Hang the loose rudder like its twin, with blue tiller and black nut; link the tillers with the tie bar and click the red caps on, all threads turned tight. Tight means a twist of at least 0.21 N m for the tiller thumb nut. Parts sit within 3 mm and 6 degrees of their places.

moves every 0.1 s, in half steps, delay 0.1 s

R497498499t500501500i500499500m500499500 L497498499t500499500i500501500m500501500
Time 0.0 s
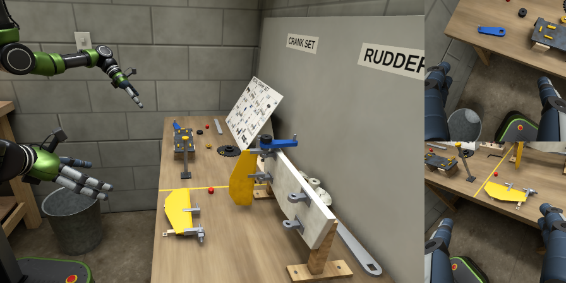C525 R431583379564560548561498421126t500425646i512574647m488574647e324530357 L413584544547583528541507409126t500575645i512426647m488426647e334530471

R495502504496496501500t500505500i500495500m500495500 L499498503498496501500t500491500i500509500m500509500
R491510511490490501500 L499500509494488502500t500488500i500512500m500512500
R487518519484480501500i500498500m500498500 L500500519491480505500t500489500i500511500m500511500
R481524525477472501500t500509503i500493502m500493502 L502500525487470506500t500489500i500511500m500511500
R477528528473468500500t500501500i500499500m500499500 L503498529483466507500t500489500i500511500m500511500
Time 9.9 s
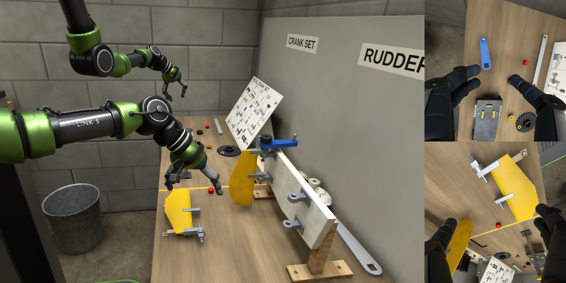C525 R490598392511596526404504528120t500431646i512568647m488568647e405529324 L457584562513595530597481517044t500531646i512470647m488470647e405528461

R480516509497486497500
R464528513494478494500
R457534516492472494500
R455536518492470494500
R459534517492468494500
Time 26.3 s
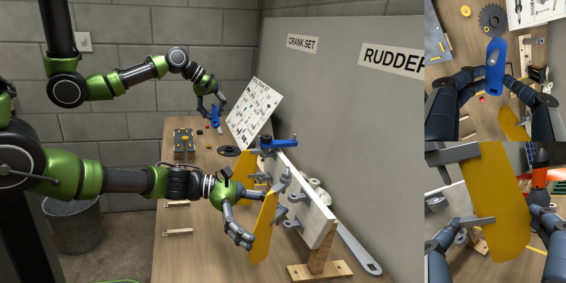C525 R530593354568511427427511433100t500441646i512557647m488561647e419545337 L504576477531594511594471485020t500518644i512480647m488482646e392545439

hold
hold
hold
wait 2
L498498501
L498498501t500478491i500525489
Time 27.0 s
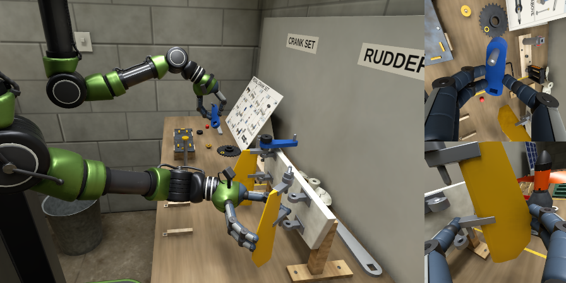C525 R531593353568508427427509432100t500441646i512557647m488561647e421545338 L504576477531594511594471485020t500518644i512480647m488482646e392545439

hold
hold
R513496508
R526496517
R534498523500502500500
R529502518
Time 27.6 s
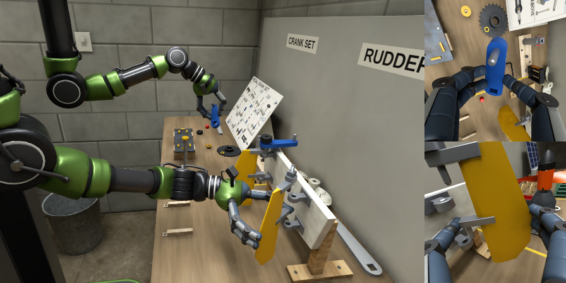C525 R533593355568508428427509432100t500441646i512557647m488561647e423545339 L504576477531594511594471485020t500519644i512480647m488482646e392545439

R516506512
R506512505
R500514500
R497516499
R497514499i500493501m500484502
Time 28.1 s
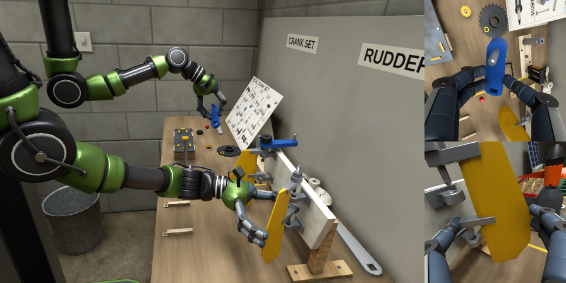C525 R537595357568508427426509433100t500441646i512557647m488561647e428544344 L504576477531594511594471485020t500519644i512480647m488482646e392545439

R500514500
R500516500
R497518499
R497518499
R497516499
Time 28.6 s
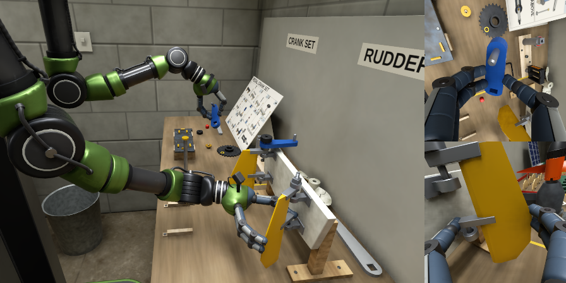C525 R537599357568508427426509433100t500441646i512557647m488561647e431543346 L504576477531594511594471485020t500519644i512480647m488482646e392545439

R497512499
hold
Lt500479492i500526488
hold
hold
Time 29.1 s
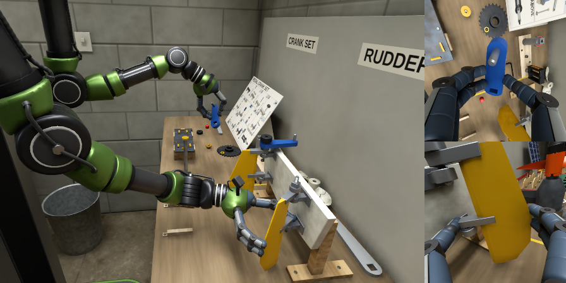C525 R537601357568508427426509433100t500441646i512557647m488561647e433542347 L504576477531594511594471485021t500519644i512480647m488482646e392545439

Rt500506500i500496500m500492501
Rt500501500i500500501m500500501
Rt500499500i500502500m500502500
Rt500498500i500503500m500503500
Rt500496501i500504500m500503500
Rt500495501i500506500m500504500
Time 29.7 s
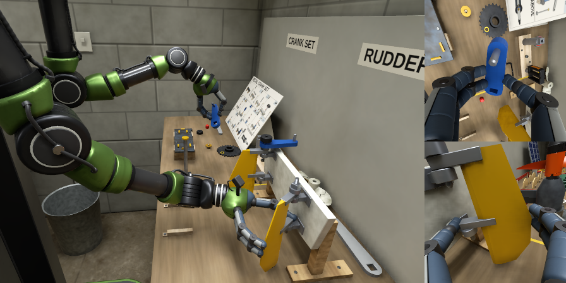C525 R537601357568508427426509433104t500440646i512558647m488563647e433542347 L504576477531594511594471485021t500519644i512480646m488482646e392545439

Rt500495500m500501500
Ri500504499
Rt500497499m500499500
Rt500496499
R495498506
R484498516t500496498
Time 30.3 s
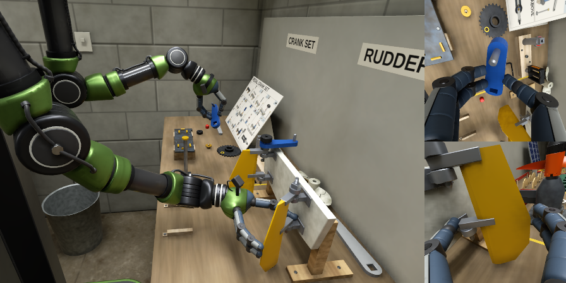C525 R537601357568508427427509433112t500436646i512565647m488565647e433542347 L504576477531594511594471485021t500519644i512480646m488482646e392545439

R475496527t500496498
R469494529t500498499
R474494525t500501500
R483496514
Rt500502501
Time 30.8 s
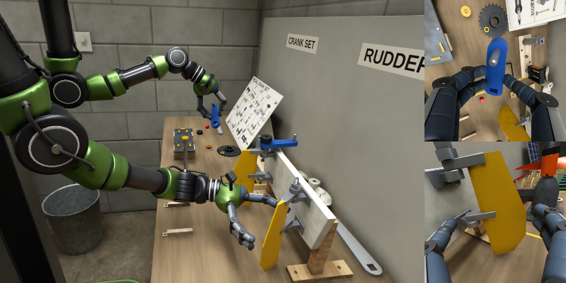C525 R533601362568508427427509433116t500432645i512565646m488565647e431543348 L504576477531594511594471485021t500519644i512480646m488482646e392545439

hold
hold
L505522490496504508500
L511548482490508514500
L516578472482512523500
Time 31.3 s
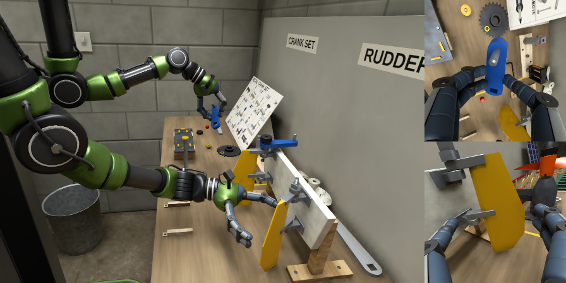C525 R532600363568508427426509433115t500434646i512565646m488565647e431543348 L504578477529595509595472484021t500519644i512480646m488482646e393545439

L516594465476516529500
L514600464473518534500
L510600465474518536500
L507594470474518538500
L505586475474516538500
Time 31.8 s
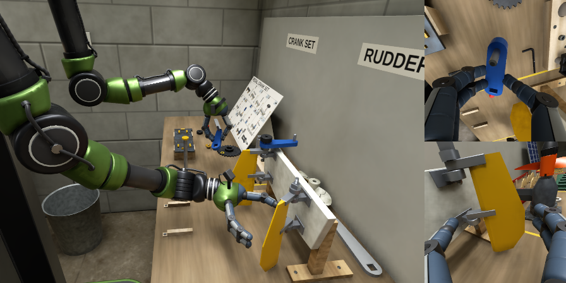C525 R532601363568508427426509433115t500434646i512565646m488565647e431543348 L507599470507599490597490476021t500519644i512480646m488482646e405545445

L504574480474516538500
L503566482475516535500i500526487m500516494
L502566487482514529500
L501568491487510519500
L501562496493506511500
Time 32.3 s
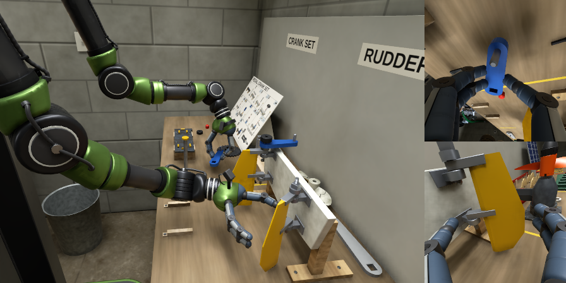C525 R532601363568508427426509433115t500434646i512565646m488565647e431543348 L508615465480594473593510465021t500519645i512481646m488483646e423542453

L499552496
L497540499
L497534499
L497520499
hold
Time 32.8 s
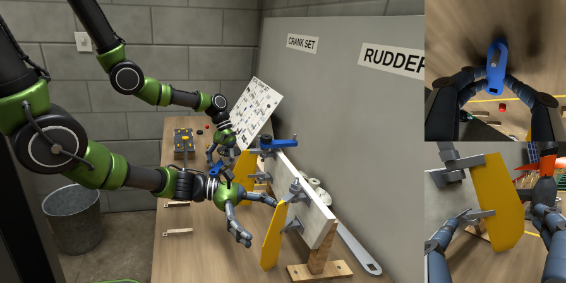C525 R532600363568508427426509433115t500434646i512565646m488565647e431543348 L508626465477593471592512463021t500519645i512481646m488483646e431539456

hold
hold
hold
Lt500488497i500513495m500508498
Lt500499500i500501500m500501500
L499496498t500501500i500499500m500498500
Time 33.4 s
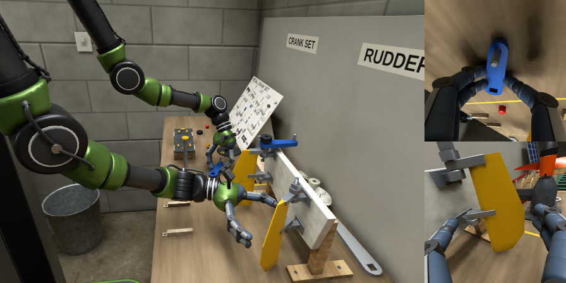C525 R532601363568508427426509433115t500434646i512565646m488565647e431543348 L508626465477593471592512463021t500520645i512481646m488483646e431539456

L499496498502500499500t500503500i500497500m500497500
L497498499506500494500t500504500i500497500m500496500
L497500497515500487500t500508500i500492500m500491501
L494500494523500480500t500508500m500491500
L494498494530502476500t500508500i500494500m500492500
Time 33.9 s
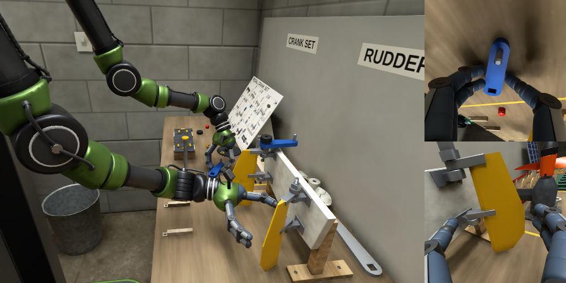C525 R532601363568508427426509433115t500434646i512565646m488565647e431543348 L508626465481595476593509464033t500526645i512475647m488477646e429540455

L491498492532502475500t500506500
L492498494532502475500t500503500
L494502494525500479500t500501500
L497506497518500484500t500499500
L497506497510500491500
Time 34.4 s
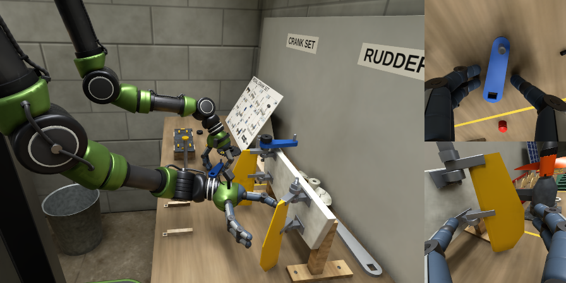C525 R532600363568508427426509433115t500434646i512565646m488565647e431543348 L507627464497600497593502464045t500532645i512470647m488471646e415544447

L497504499
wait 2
Lt500496500i500504500m500503500
Li500505500m500504500
Lt500495500
Lt500495500i500505500m500504500
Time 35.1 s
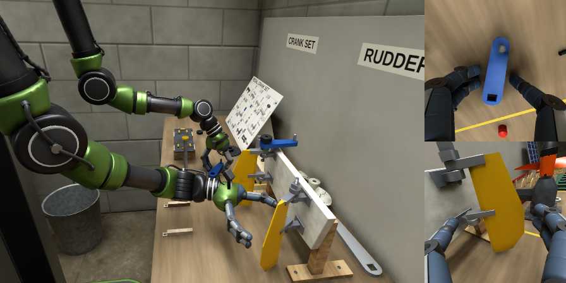C525 R532601363568508427426509433115t500434646i512565646m488565647e431543348 L507627464500600500593500464042t500530645i512471646m488471646e412544446

Li500505500m500504500
Lt500496500m500504500
Lt500496500i500505500m500504500
Lt500496500i500504500m500504500
Lt500496500i500504500m500504500
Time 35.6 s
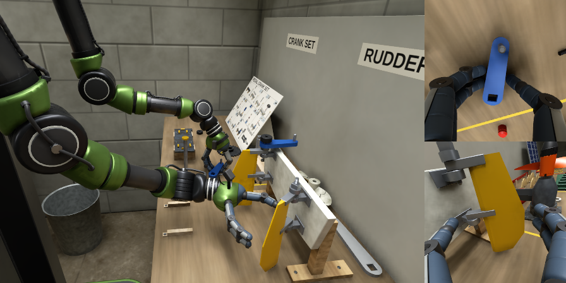C525 R532601363568508427426509433115t500434646i512565646m488565647e431543348 L507627464500600500593500464030t500524645i512478646m488477646e412544446

Lt500501500i500504500m500499500
Li500505500
Lt500494498i500503499m500504499
Lt500483494i500510496m500512496
Lt500474489i500517493m500519493
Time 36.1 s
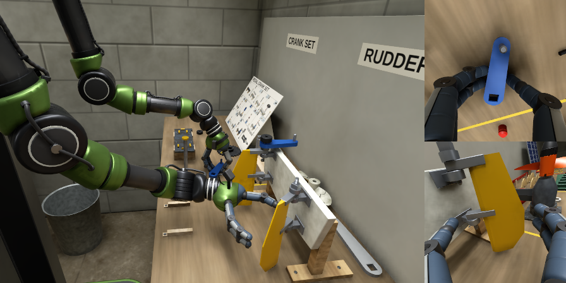C525 R532600363568508427426509433115t500434646i512565646m488565647e431543348 L507627464500600500593500464028t500524645i512482647m488478646e412544446

Lt500474489i500519493m500520493
Lt500476490i500519493
Li500519492
Li500520492
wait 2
R480494504508502498500t500508500i500491500m500492500 L499484498
R459488511517504495500t500512500i500488500m500488500 L499464498
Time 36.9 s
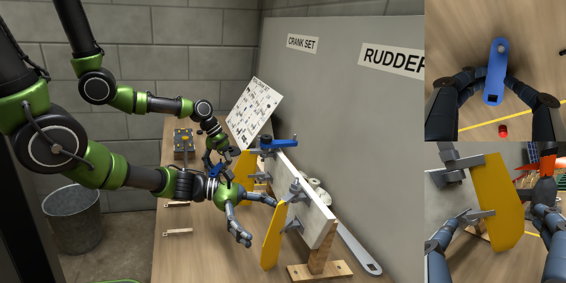C525 R532600363568508427426509433115t500434646i512565646m488565647e431543348 L507627464500600500593500464023t500520644i512482646m488480646e412544446

R437482514527508492500t500511500i500488500m500489500 L506436494499502498500
R426476511534512489500t500511500i500488500m500489500 L515414487498504494500
R423476503539516490500t500511500i500488500m500489500 L525396473497506490500
R427476494542518493500t500511500i500488500m500488500 L536386461496508489500
R436478485542518495500t500511500i500488500m500488500 L540380454498510488500
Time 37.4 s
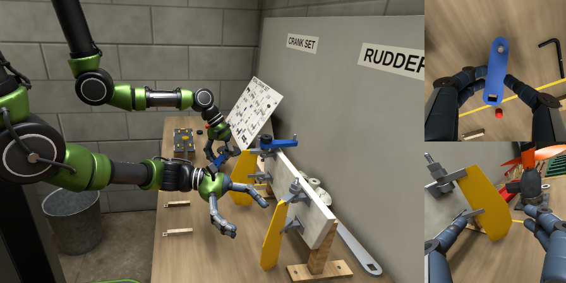C525 R520597365564519426424525441083t500449646i512549646m488550647e422545342 L509615463502600499593498462023t500520644i512482646m488480646e410545445

R447480477542518495500t500511500i500488500m500488500 L541380449498512486500
R455480472542518495500t500512500i500488500m500488500 L534380443498514486500
R461478470542520493500t500512500i500488500m500488500 L531380440498516488500m500521492
R467476469542520493500t500512500i500488500m500488500 L526380435499516490500
R475474466542522493500t500502500i500498500m500498500 L522382432501516489500
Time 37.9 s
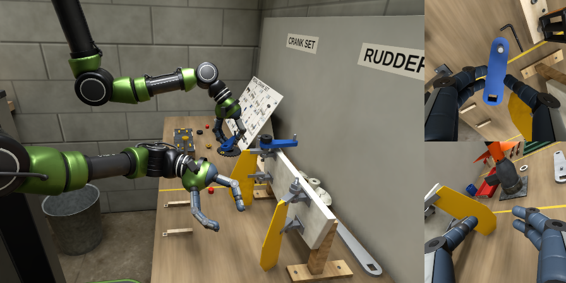C525 R509594360555541427418543462049t500466646i512532647m488533647e413546332 L518589452512599498588488454023t500520644i512482646m488480646e412545444

R480474464542522493500t500507498i500495499m500494499 L521386426501516489500
R485474465540522494500t500502500i500499500m500499500 L521390420501518491500
R487474464539522492500t500507498i500495499m500494499 L522398411503518495500
R491472465539522490500t500502500i500498500m500497500 L525406402503518497500
R493472464539524490500t500503500i500498500 L531422392506516498500
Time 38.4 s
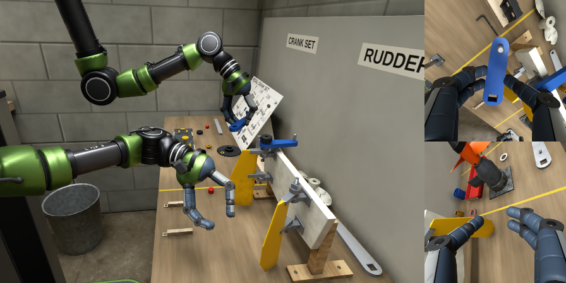C525 R505589354547559434416553488034t500474645i512525646m488526647e407545326 L523567438518598497582483445023t500520644i512482646m488480646e418543443

R496472468538524488500t500507499i500495499m500494499 L534436384505516503500
R498472467536526488500t500501500i500499500m500499500 L539456378506514505500
R500470468536526488500t500498501i500500501m500501501 L540472374505512509500
R503470470536526487500i500502501m500502501 L538490370506508511500
R504470472536526487500 L535502367504506513500t500478491
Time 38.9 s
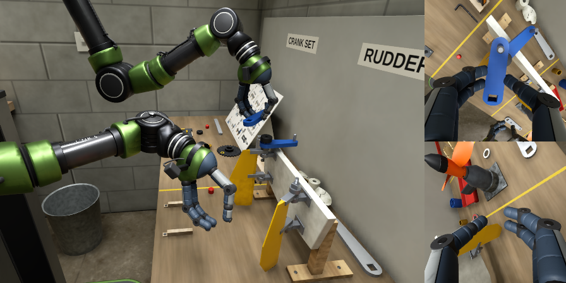C525 R504583346541574447422559522026t500479645i512521646m488521646e403545323 L532553412516599499574488434023t500520644i512482646m488480646e434538436

R504470472535528485500 L529512367504506513500
R504470472535528485500 L523520369502504514500
R504470473535528485500 L514526372502502514500
R504472473533528485500 L504530381502502514500
R507472475533528485500 L498528400502502512500
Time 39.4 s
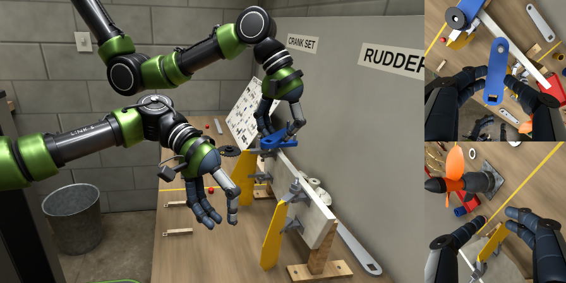C525 R505578341539582459434556550029t500476646i512523647m488522647e400544324 L539555386506600502573497431023t500521644i512482646m488480646e447530423

R509472476532530483500 L495524424501500510500
R510470478532530483500 L494514456
R510470480531530484500
R509472482531530486500 L497500497498500501500
R510474484531530486500
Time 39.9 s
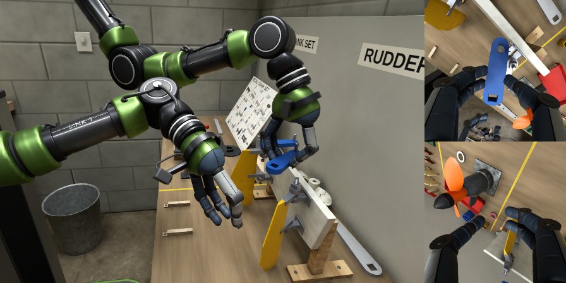C525 R508572335542587473455545577029t500476646i512523647m488522647e400545326 L539561368498600504572504431023t500521644i512482646m488480646e452524415

R512474484531530486500
R512474484531532486500
R512474486531530486500
R511476488530530488500
R510480491526526490500
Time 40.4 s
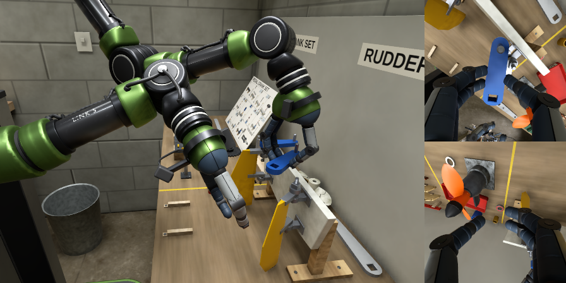C525 R511567332545588484479528594029t500476646i512523647m488522647e403545329 L539561368497600503572504431023t500521644i512482646m488480646e452524415

R508484493520520491500
R503490497511512494500
hold
hold
R499498503500500500500
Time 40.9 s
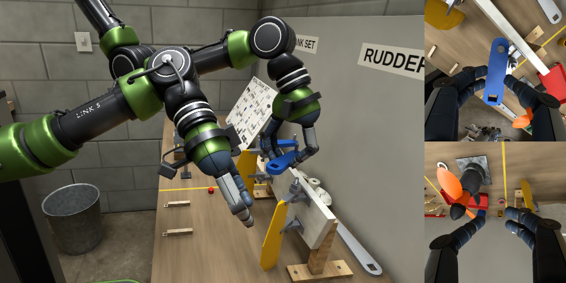C525 R513564331548587490493515599029t500476646i512523647m488522647e406545330 L539561368497600503572504431023t500521644i512482646m488480646e452524415

Lm500522491
hold
hold
hold
R497498503 L497496503
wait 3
L516500505500502500500
L535502506
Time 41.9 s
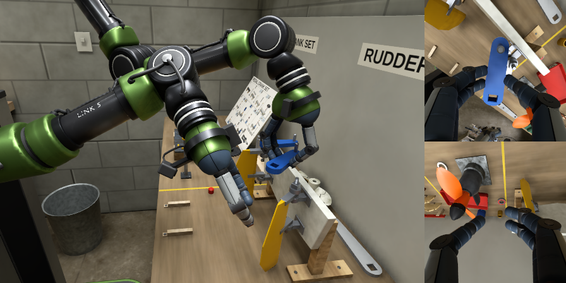C525 R513564331548587490493515599029t500476646i512523647m488522647e406545330 L539561368497600503572504431023t500521644i512482646m488480646e452524416

L553504508500504500500
L556506510500504500500
L554508510499504498500
L544512507499504498500t500479492i500520491
L529518505
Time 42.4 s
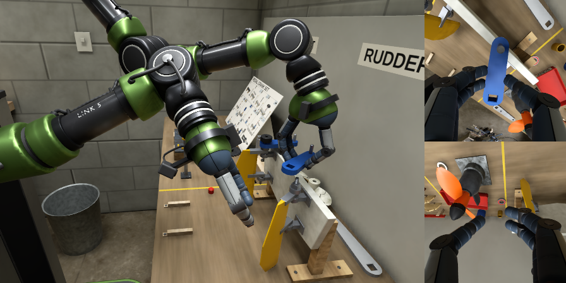C525 R513564331548587490493515599029t500476646i512523647m488522647e406545330 L548562369497600503571504429023t500521644i512482646m488480646e459518415

L512524505
L501524502
L496524501
L496522501
L498520501
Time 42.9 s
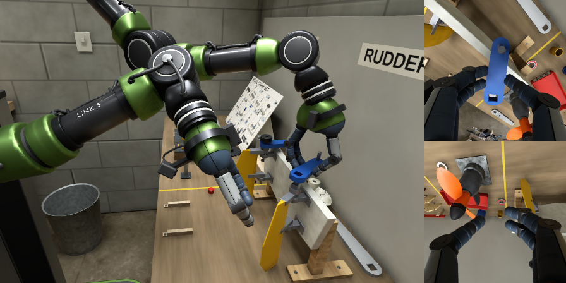C525 R513564331548587490493515599029t500476646i512523647m488522647e406545330 L553567370498600503570504428023t500521644i512483646m488480646e462515415

L499516503
L499514503
L497514503
L496514501
hold
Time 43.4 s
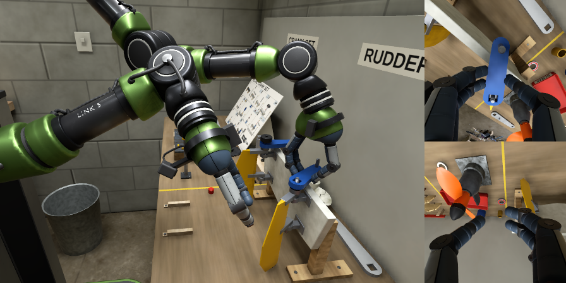C525 R513564331548587490493515599029t500476646i512523647m488522647e406545330 L553571370498600503570504428023t500521644i512483646m488480646e462515415

hold
hold
L500498500500508500500
L501496497499516498500
L503496495499526498500
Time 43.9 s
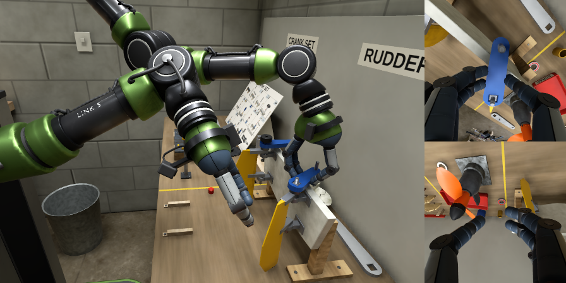C525 R513564331548587490493515599029t500476646i512523647m488522647e406545330 L553573370498600503569504428023t500521644i512483646m488480646e462515415

L504496492500534500500
L503496491500538500500
L505496490500542500500
L503498489498542501500
L503496489498542501500
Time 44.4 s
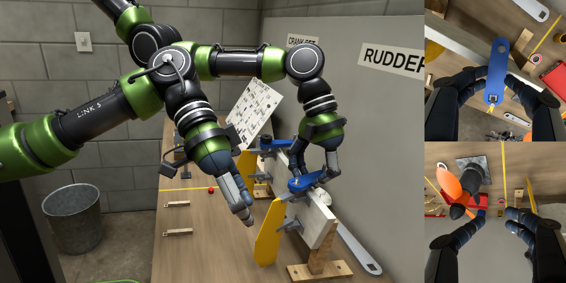C525 R513564331548587490493515599029t500476646i512523647m488522647e406545330 L554573368499600504550504413023t500521644i512483646m488480646e466511414

L501496489500540500500
L499496490500538500500
L499496492500532500500
L498496494498524501500
L497496497498514501500
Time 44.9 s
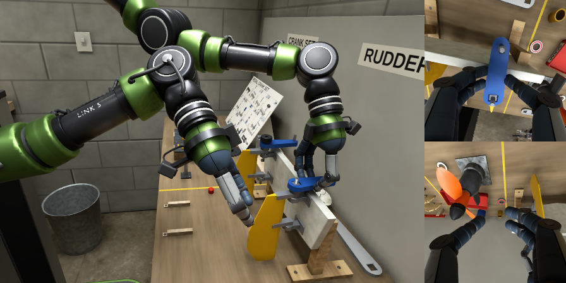C525 R513564331548587490493515599029t500476646i512523647m488522647e406545330 L555573366499600504525504403023t500521644i512483646m488480646e472503412

hold
hold
hold
hold
hold
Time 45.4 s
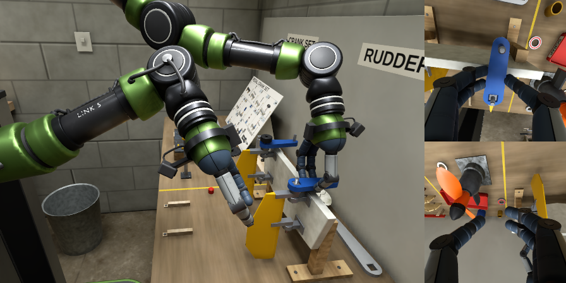C525 R513564331548587490493515599029t500476646i512523647m488522647e406545330 L555573365499600503516503401023t500521644i512483646m488480646e473500412

Lt500486496i500512496m500513495
L497496503502500499500t500498499i500502499m500502499
Lt500501500i500499500m500499500
L496492501t500502500i500497500m500498500
L499474503499500498500t500503500i500497500m500497500
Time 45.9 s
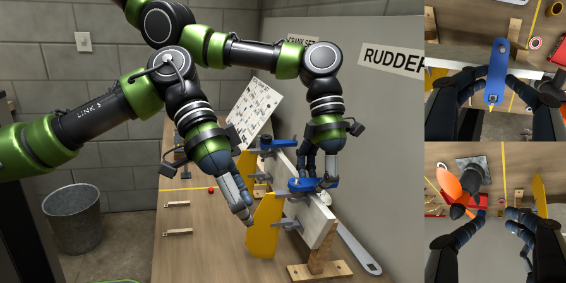C525 R513564331548587490493515599029t500476646i512523647m488522647e406545330 L555572365499600504516504401026t500523645i512481646m488479646e473500412

L498450507t500506500i500492500m500494500
R497498503 L505430528494496495500t500506500i500491500m500493500
L511422553489492493500t500505500
L515426587485486486500
L510436612484480482500i500498501
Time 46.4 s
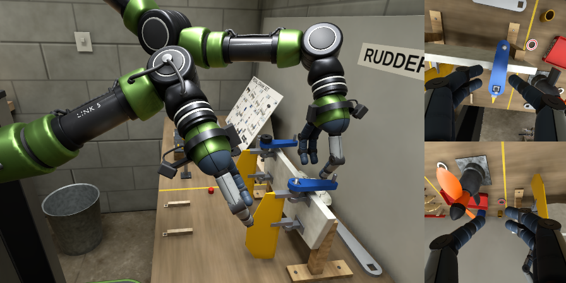C525 R513564331548587490493515599029t500476646i512523647m488522647e406545330 L556564367501600502517502402039t500529645i512474646m488473646e471506415

L502450632483474480500m500499501
L494464638486472481500i500499501
L486478641488468483500
L482488640490464482500
L480498641491462484500
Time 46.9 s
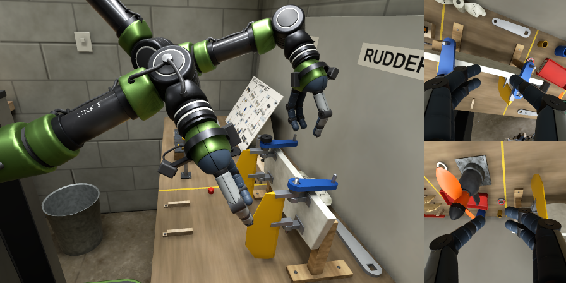C525 R513564331548587490493515599029t500476646i512523647m488522647e406545330 L557552394516598492535486407043t500531645i512470647m488470647e460522430

L478506641493460485500
L477512639494458489500
L477518638495458491500
L476522636495456491500
L474526636496456493500
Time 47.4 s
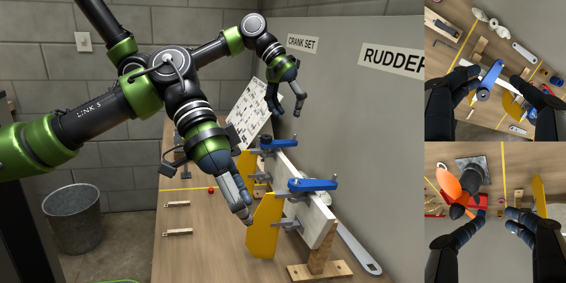C525 R513564331548587490493515599029t500476646i512523647m488522647e406545330 L553553421528596492556477420043t500531645i512470647m488470647e445533442

L472530635496456495500
L471532633497456497500
L468534632497458497500
L468536630497458497500
L465538629496458499500
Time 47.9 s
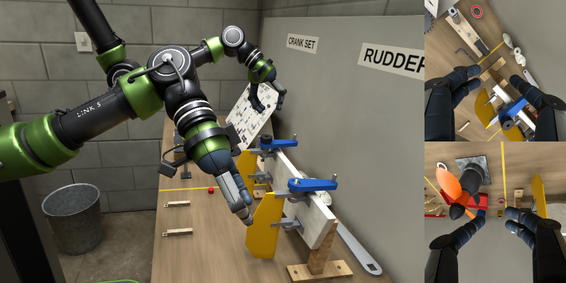C525 R513564331548587490493515599029t500476646i512523647m488522647e406545330 L547560453534594500579472446043t500531645i512470647m488470647e433539448

L463540627496458499500
L458542627496458501500
L454542626498458501500
L451544623499458503500
L448544621499460503500
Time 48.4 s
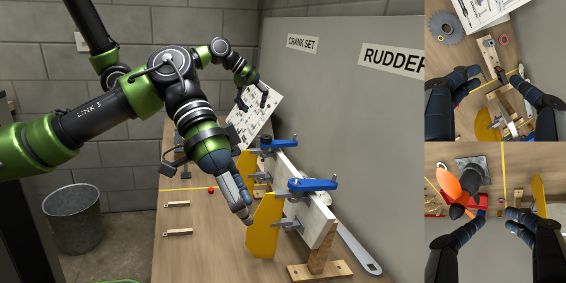C525 R513564331548587490493515599029t500476646i512523647m488522647e406545330 L540568478533594506591470470043t500531645i512470647m488470647e425541452

L443544619497460503500
L440548616497460503500
L435548613497460503500
L433548612497462503500
L428548611497462503500
